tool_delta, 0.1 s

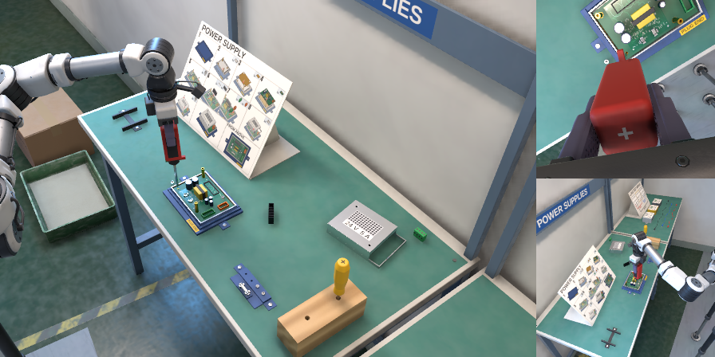R -242 886 1065, 0 100 0, 24 0 -97, 42. Base. Camera 1094, 0 70 72, 100 0 0

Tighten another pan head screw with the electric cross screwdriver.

R499501500500500500490
